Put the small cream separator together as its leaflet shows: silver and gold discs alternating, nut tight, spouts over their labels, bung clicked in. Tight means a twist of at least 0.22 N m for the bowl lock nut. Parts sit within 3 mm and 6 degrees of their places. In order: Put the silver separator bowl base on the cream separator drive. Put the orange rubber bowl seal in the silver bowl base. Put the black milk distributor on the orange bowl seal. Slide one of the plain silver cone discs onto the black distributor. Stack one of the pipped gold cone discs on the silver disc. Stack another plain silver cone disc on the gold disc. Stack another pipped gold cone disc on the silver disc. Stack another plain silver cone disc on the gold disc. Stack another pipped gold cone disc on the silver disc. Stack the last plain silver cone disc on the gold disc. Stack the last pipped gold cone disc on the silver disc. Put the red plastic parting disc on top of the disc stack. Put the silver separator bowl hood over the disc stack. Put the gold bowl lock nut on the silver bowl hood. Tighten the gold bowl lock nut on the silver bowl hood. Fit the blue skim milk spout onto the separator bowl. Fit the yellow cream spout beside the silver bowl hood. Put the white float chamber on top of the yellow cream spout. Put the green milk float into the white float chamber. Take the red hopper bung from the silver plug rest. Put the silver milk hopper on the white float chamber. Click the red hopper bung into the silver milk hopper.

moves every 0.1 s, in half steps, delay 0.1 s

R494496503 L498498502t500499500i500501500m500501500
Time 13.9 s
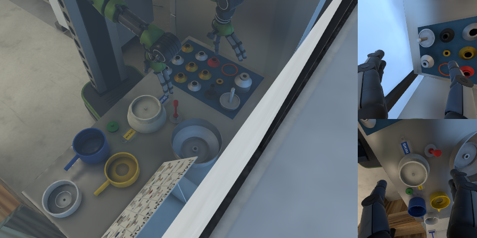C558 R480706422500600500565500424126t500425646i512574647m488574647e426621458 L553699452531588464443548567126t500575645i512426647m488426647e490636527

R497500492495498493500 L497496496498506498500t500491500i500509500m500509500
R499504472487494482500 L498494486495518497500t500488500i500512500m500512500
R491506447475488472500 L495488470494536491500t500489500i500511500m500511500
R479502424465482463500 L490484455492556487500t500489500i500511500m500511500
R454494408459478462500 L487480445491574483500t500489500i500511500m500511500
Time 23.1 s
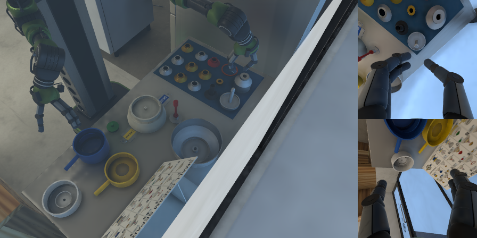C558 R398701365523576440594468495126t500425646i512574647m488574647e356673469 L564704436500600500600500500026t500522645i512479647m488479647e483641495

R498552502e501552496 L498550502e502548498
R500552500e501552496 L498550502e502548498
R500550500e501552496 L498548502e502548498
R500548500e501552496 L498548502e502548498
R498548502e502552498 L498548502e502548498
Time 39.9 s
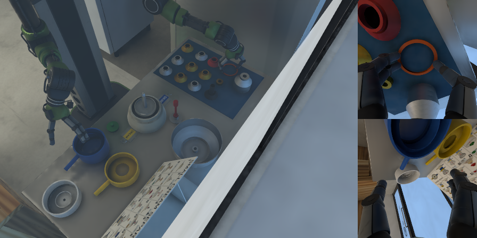C558 R398724365523576440594468495126t500425646i512574647m488574647e357698468 L569760490499600500598501520065t500540642i512458644m488459644e476684522

Lt500496499m500504499
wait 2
L498500500
L498498500
L498496502
L496492501
L487482494
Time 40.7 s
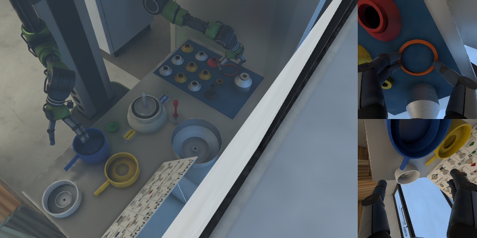C558 R398724365523576440595468495126t500425646i512574647m488574647e357698468 L569760490499600500598501520065t500540642i512458643m488459643e476684522

L473470484
L446456467500504500500
L425444450500506500500
L406438437500508500500
L399436432500506500500
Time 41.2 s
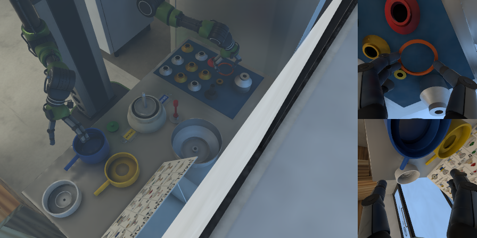C558 R398724365523576440595468495126t500425646i512574647m488574647e357698468 L558750482499600500598501517065t500540642i512459643m488459643e466689523

L395438431500506500500
L395438429500506502500
L395440429500508502500
L397440428498508502500
L395442429500508502500
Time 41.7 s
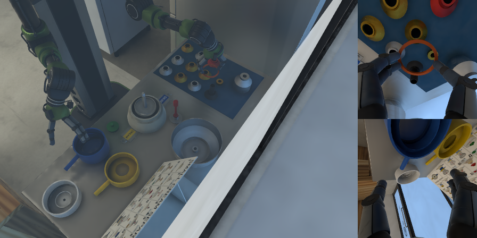C558 R398724365523576440595468495126t500425646i512574647m488574647e357698468 L536737466500600500599500512065t500540642i512459643m488459643e455693522

L395440429500506502500
L393442429500506502500
L395444429500506502500
L395444429500508502500
L395444429500508500500
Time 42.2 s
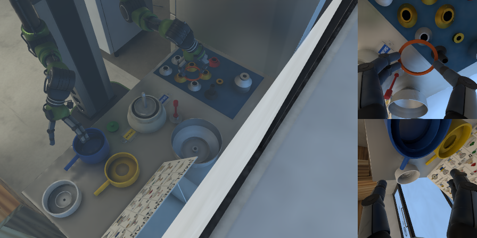C558 R398724365523576440594468495126t500425646i512574647m488574647e357698468 L513725451499600500600501507065t500540642i512459643m488459643e448693518

L393446429498508500500
L393448429498508502500
L392450427500508502500
L392452427500508502500
L390456427500508500500
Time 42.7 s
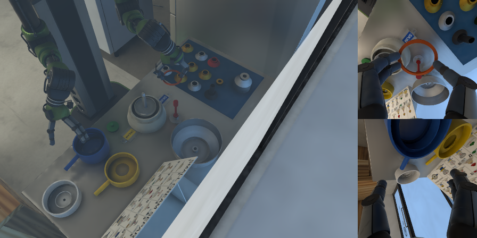C558 R398724365523576440594468495126t500425646i512574647m488574647e357698468 L490714435499600500600501501065t500540642i512459643m488459643e444691509

L390460427
L395468431500506502500
L404482435500506502500
L425506450500506502500
L446534467
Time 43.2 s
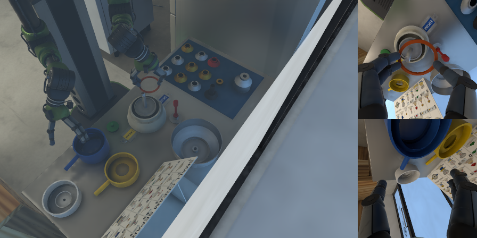C558 R398724365523576440594468495126t500425646i512574647m488574647e357698468 L469709420499600500600501497065t500540642i512459643m488459643e438687499

L471570485498502500500
L487596496
L496604503
L498594502
L500570502
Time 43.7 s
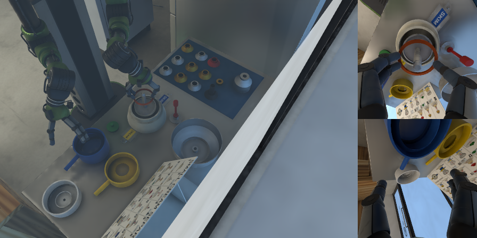C558 R398724365523576440594468495126t500425646i512574647m488574647e357698468 L465727417499600500600501496065t500540642i512459643m488459643e436689502

L500550502
L500526502
hold
hold
hold
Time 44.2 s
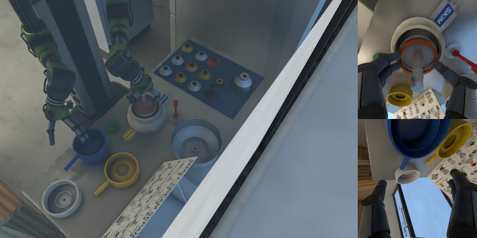C558 R398724365523576440594468495126t500425646i512574647m488574647e357698468 L465734417499600500600501496065t500540642i512459643m488459643e436689503

hold
hold
L501498504
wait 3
L498508502
L498518500
L498522500
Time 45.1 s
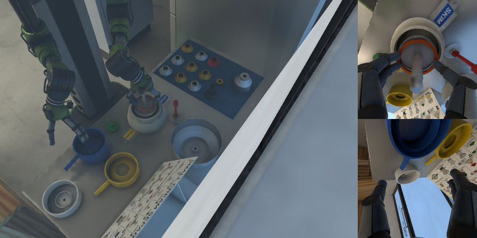C558 R398724365523576440594468495126t500425646i512574647m488574647e357698468 L465735417499600500600501496065t500540642i512459643m488459643e436690503

L500520500
L500512502
hold
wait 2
Lt500498500i500502500m500502500
Lt500501500i500501500m500501500
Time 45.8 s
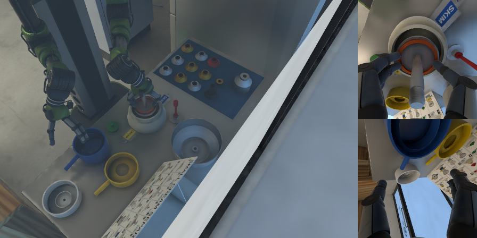C558 R398724365523576440594468495126t500425646i512574647m488574647e357698468 L465738417499600500600501496065t500541642i512459643m488459643e436690503

L498496502t500502502i500498502m500498502
hold
Lt500501502
Lt500501501
hold
Lt500501500i500501500
hold
Lt500501500
L501488504
L501468504
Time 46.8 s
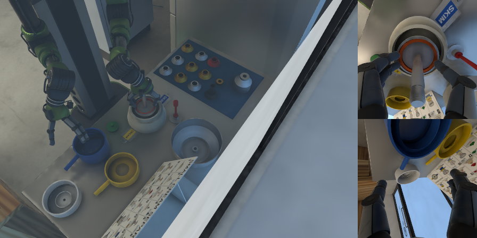C558 R398724365523576440594468495126t500425646i512574647m488574647e357698468 L465738417499600500600501496070t500544644i512457645m488457645e436690503

L501438504
L503404504
L516384510t500492489i500508489m500508489
L538378518t500488485i500512485m500512485
L568402531502502500500t500489487i500511487m500511487
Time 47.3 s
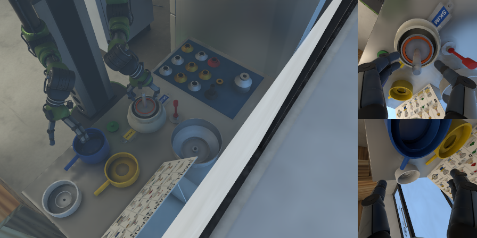C558 R398724365523576440594468495126t500425646i512574647m488574647e357698468 L467721418499600499600501496060t500539639i512463640m488462640e437688501

L599438544t500489493i500510493m500510493
L618480553t500499500i500499500m500500499
L627512556t500497500i500503500m500503500
L625534556t500498499i500502499
L621546555500502500500t500495497i500505498m500504499
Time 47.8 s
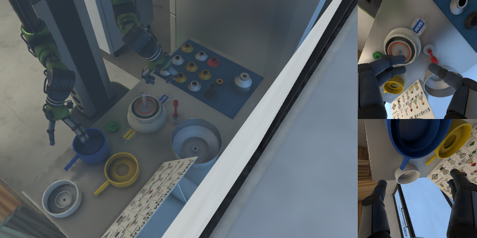C558 R398724365523576440594468495126t500425646i512574647m488574647e357698468 L489712427499600500600501495041t500529630i512471631m488472631e445689504

L618554553t500498499i500501499m500501499
L618558551t500497499i500502500m500502499
L616564551t500500501i500501500m500501500
L614566550t500498500i500502500m500503500
L612568550499502496500t500501501i500500501m500501501
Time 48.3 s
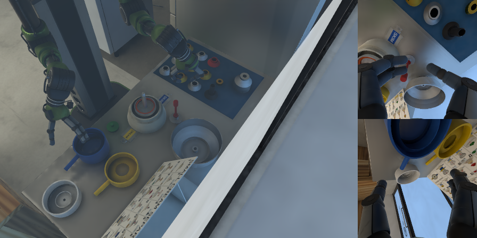C558 R398724365523576440594468495126t500425646i512574647m488574647e357698468 L515725438498600500600502494034t500526629i512475630m488475630e453689510

L610566548
L603562545
L590552540
L572540530
L553526524
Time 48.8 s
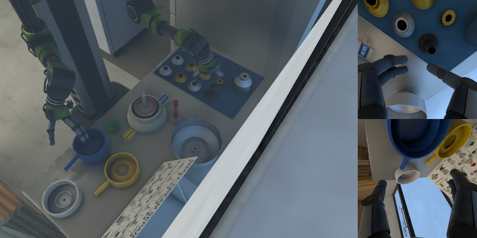C558 R398724365523576440594468495126t500425646i512574647m488574647e357698468 L537739447499600500600501493034t500526629i512475631m488475631e461688511

L533514515
L516506510
hold
hold
hold
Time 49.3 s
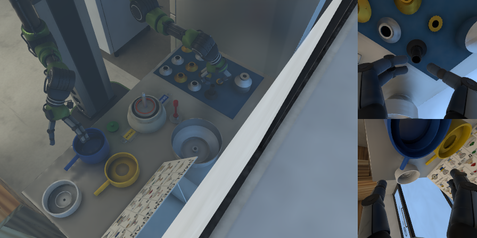C558 R398724365523576440594468495126t500425646i512574647m488574647e357698468 L543741450500600500600500493034t500526629i512475631m488475631e463687512

hold
hold
L498498500
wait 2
L496520499
L496540499
L496554499
L498550500
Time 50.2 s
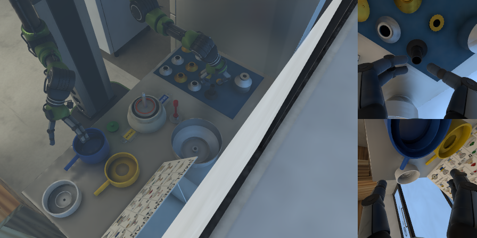C558 R398724365523576440594468495126t500425646i512574647m488574647e357698468 L542746449500600500600500493034t500526629i512475631m488475631e463687511

L500534502
hold
hold
Lt500496500i500505500m500505500
Lt500495500
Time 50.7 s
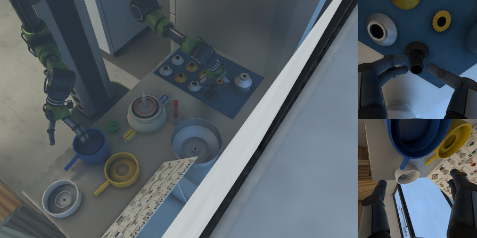C558 R398724365523576440594468495126t500425646i512574647m488574647e357698468 L542751449500600500600500493033t500526629i512475631m488476631e464686511

Lt500495500i500506500m500505500
Lt500495500i500506500m500505500
Lt500495500i500505500m500505500
Lt500495500i500506500m500505500
Lt500499500i500501500m500506500
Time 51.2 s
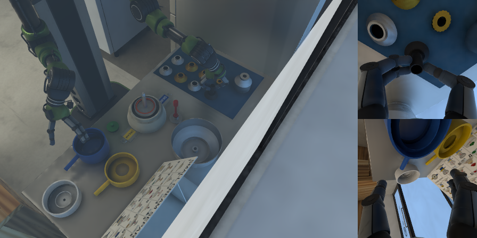C558 R398724365523576440594468495126t500425646i512574647m488574647e357698468 L542751449500600500600500493018t500519630i512483632m488483631e464686511

Lt500498499i500502499m500501499
Lt500496497i500504497m500503497
L498500500t500493496i500505497m500504497
Lt500495497i500504498m500503498
hold
hold
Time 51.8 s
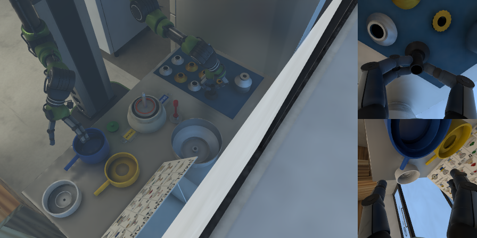C558 R398724365523576440594468495126t500425646i512574647m488574647e357698468 L542751449500600500600500493018t500518629i512483631m488484631e464686511

L490484500
L479466493
L453440484498502500500t500495498m500504498
L429424474i500505498
L409414465500504500500
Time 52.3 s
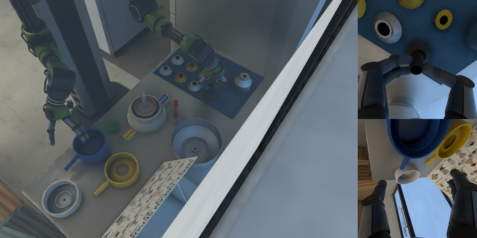C558 R398724365523576440595468495126t500425646i512574647m488574647e357698468 L538745447500600499600500493017t500518629i512483631m488484631e460688512

L402412462t500495498i500505497m500505498
L398414458t500494497i500506497
L396416459500504502500
L394418459m500505497
L391420457500504502500t500495498
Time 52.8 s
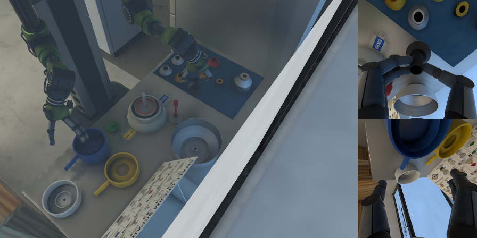C558 R398724365523576440594468495126t500425646i512574647m488574647e357698468 L517727439500600499600499490017t500517628i512483631m488484631e451690511

L389424456
L387426454500502500500
L385432455500504500500
L383436455
L383446455500504502500
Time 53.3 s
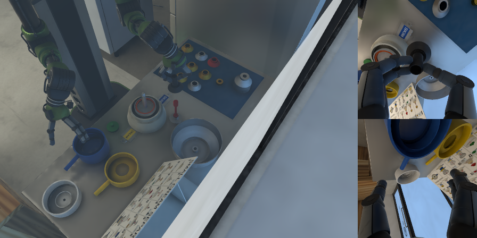C558 R398724365523576440594468495126t500425646i512574647m488574647e357698468 L493711429501600499599499488017t500517628i512483631m488484631e445689505

L385454455
L394470459500504502500
L409482465
L431494475
L453500484
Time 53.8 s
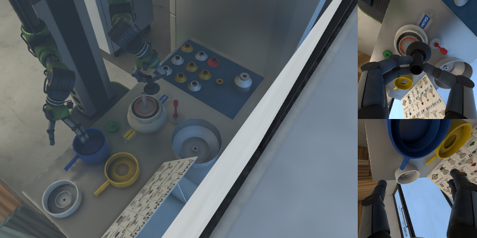C558 R398724365523576440594468495126t500425646i512574647m488574647e357698468 L470704419500600499599499485017t500517628i512483631m488484631e438687498

L474502492
hold
hold
L498498502
hold
hold
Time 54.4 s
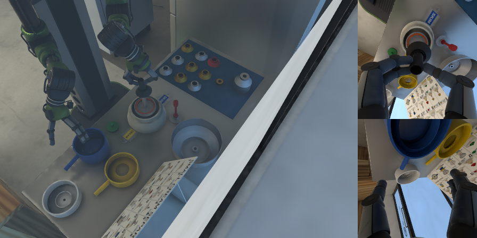C558 R398724365523576440594468495126t500425646i512574647m488574647e357698468 L465704417500600499599500485017t500517628i512483631m488484631e437686497

hold
L501498504
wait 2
L501508504501500508500
L501520504502500514500
L501538504500500514500
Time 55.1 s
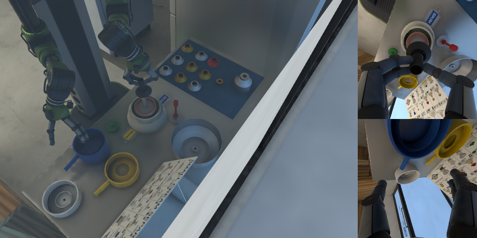C558 R398724365523576440594468495126t500425646i512574647m488574647e357698468 L465705418496600500599503485017t500517628i512483631m488484631e438686497

L500554502500500510500
L498572502
L499582504
L499586504
L500582502
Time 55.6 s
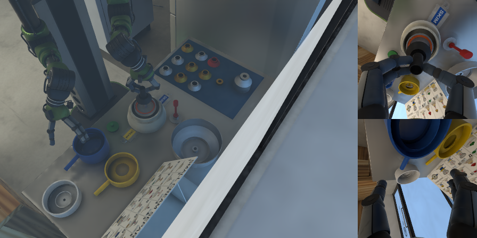C558 R398724365523576440594468495126t500425646i512574647m488574647e357698468 L465720417492600500599508485017t500517628i512483631m488484631e438688501

L500570502t500496499i500507496m500506497
L501554504t500497499i500505497m500504498
L501530504t500499499i500502499m500502499
Lt500500499i500499500m500499500
Lt500502500i500497500m500497500
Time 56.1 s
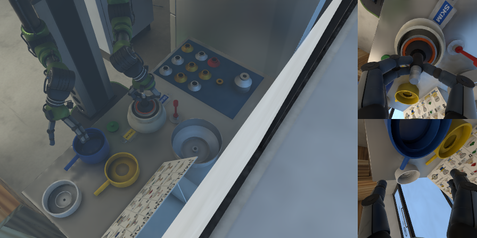C558 R398724365523576440594468495126t500425646i512574647m488574647e357698468 L466731417492600500599508485018t500518628i512483631m488484631e437690504

Lt500503500i500496500m500496500
L498498502t500504500i500495500m500495500
Lt500505501i500495500m500495500
hold
hold
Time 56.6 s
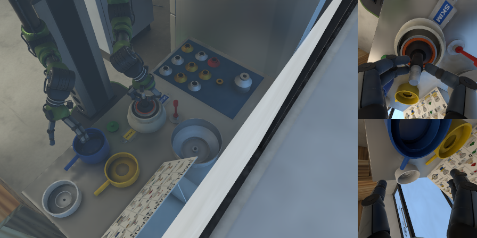C558 R398724365523576440594468495126t500425646i512574647m488574647e357698468 L465731417492600500599508485030t500524629i512477631m488477631e437690504

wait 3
L501480504
L501458504t500503500i500498500m500498500
L505424507
L514408514m500498500
L540420534500500498500
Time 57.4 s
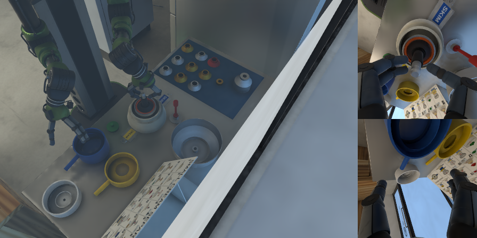C558 R398724365523576440594468495126t500425646i512574647m488574647e357698468 L466723418492600500599508485035t500527629i512475631m488475631e438689502

L566452554
L587496572501500496500
L597526581
L597550583501500496500
L595562581499500496500
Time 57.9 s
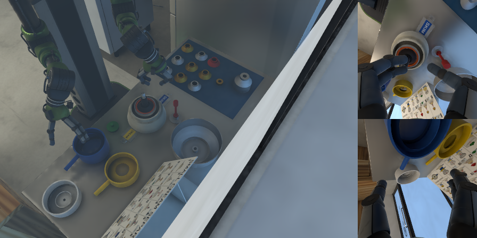C558 R398724365523576440594468495126t500425646i512574647m488574647e357698468 L482718430494600500599506485036t500527629i512474631m488474631e442692511

L592570578499500494500
L592574576499500494500
L592576576499500494500
L592578576
L590578574499500494500
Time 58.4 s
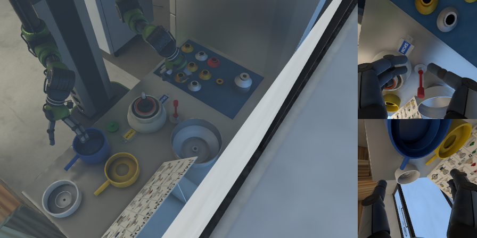C558 R398724365523576440594468495126t500425646i512574647m488574647e357698468 L502734447497600500599503485036t500527629i512474631m488474631e443696523

L585574571
L576566564499500494500
L564552554
L547538541499500496500
L534524531
